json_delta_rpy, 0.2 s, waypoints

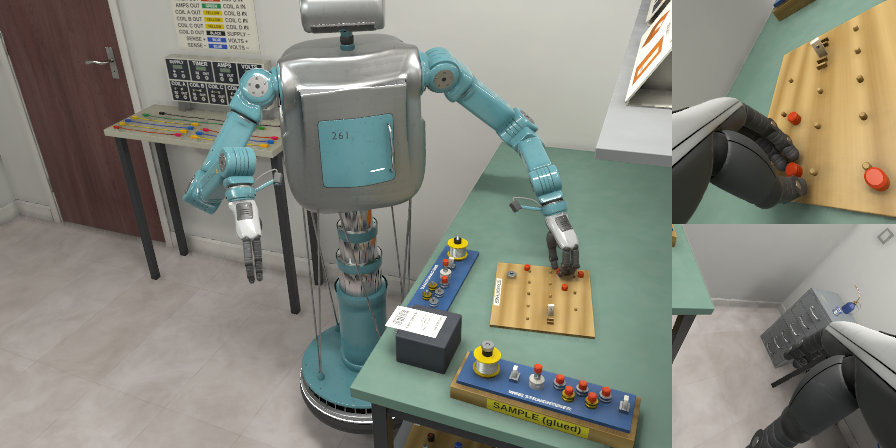R 492 -283 1021, 0 0 -100, 100 0 0, 96, tips 15 -12 123, 21 106 124, 4 106 125. L 417 456 844, 0 0 -100, -97 -25 0, 18, tips 15 -30 125, 24 -64 125, 6 -63 126. Base. Camera 1696 -190 1778, -87 6 -49, 12 99 -7

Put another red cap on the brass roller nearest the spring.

{"right": {"position": {"x": 0.0, "y": 0.2, "z": -0.1}}, "left": {"position": {"x": 0.4, "y": 0.4, "z": -0.4}, "rotation": {"roll": 0.0, "pitch": -0.1, "yaw": 0.0}, "grip": 0.16, "thumb": {"thumb_x": 0.1, "thumb_y": -3.4, "thumb_z": 0.0}, "index": {"index_x": 0.0, "index_y": 2.4, "index_z": 0.0}, "middle": {"middle_x": 0.5, "middle_y": 3.0, "middle_z": 0.0}}, "base": {"forward": 0.0, "left": 0.1, "turn_left": 0.0}}
